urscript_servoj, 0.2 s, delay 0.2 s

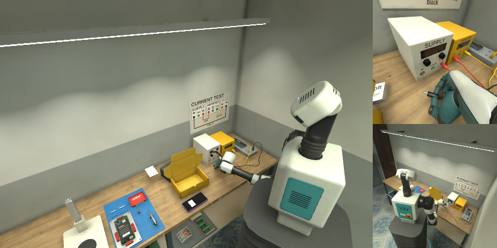R joints 2 9 92 -19 -66 96, 471 -352 33, 44 20 -88, 19 -97 -13, 0, tips 17 35 106, 19 55 107, 7 45 63, -10 43 56, -22 42 51. Torso joints 426. Base. Camera 57 614 999, 49 -72 -50, -84 -54 -4
servoj([0.0344, 0.1529, 1.6108, -0.3329, -1.1566, 1.6683])
rq_move(255)
set_thumb([0.017, 0.035, 0.106])
set_index([0.019, 0.055, 0.107])
set_middle([0.007, 0.045, 0.063])
set_ring([-0.010, 0.043, 0.056])
set_little([-0.022, 0.042, 0.051])
set_torso([0.426])
set_base([0.000, 0.000, 0.0000])

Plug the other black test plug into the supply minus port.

servoj([0.1524, 0.1093, 1.4837, -0.4165, -1.3027, 1.9489])
rq_move(254)
set_thumb([0.019, 0.043, 0.102])
set_index([0.021, 0.046, 0.103])
set_middle([0.007, 0.044, 0.062])
set_ring([-0.011, 0.043, 0.056])
set_little([-0.021, 0.041, 0.051])
